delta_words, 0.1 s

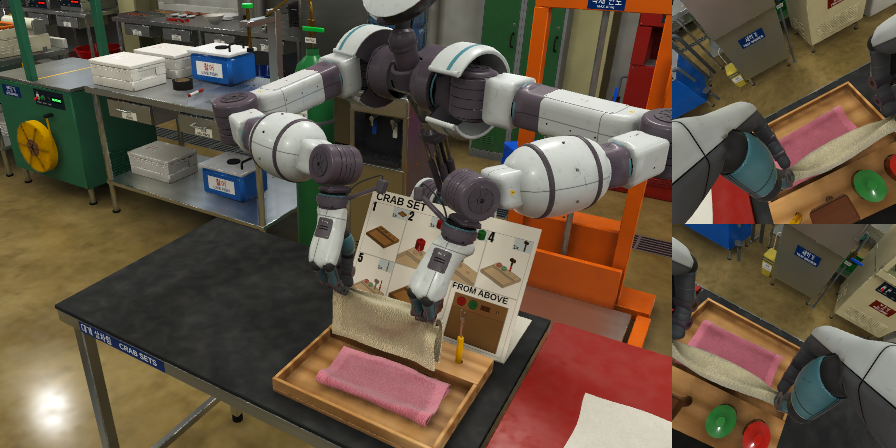R 12 686 1099, 27 94 22, -52 33 -79, 0, tips 22 47 152, 25 68 154, 9 55 78. L 173 685 996, 8 94 34, 51 -33 79, 0, tips 23 -47 152, 25 -69 153, 9 -56 78. Base. Camera 1695, 0 45 90, 100 1 0

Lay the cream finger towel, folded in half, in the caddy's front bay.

R right 7 up 1 near 4 tipright 1t501512496i502490496m500500501 L right 8 near 4 tipright 1t500492497i502508497m500500500 B500500500
